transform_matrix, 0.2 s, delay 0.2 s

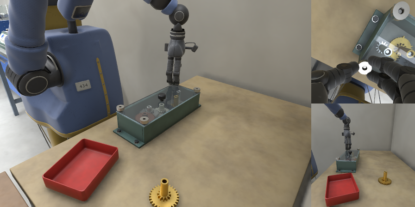R 477 210 923, -1 -1 -100, 45 -89 1, 15, tips 0 -19 176, 15 18 177, -15 18 177. Base. Camera 1000 -501 1283, -58 65 -48, 74 67 0
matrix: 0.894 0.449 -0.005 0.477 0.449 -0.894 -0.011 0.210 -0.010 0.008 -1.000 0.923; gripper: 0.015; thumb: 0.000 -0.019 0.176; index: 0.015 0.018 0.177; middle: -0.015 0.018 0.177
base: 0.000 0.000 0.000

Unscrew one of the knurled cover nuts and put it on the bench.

matrix: 0.224 0.975 0.000 0.481 0.975 -0.224 -0.003 0.209 -0.003 0.001 -1.000 0.924; gripper: 0.000; thumb: 0.000 0.008 0.162; index: 0.015 -0.002 0.168; middle: -0.015 -0.003 0.168
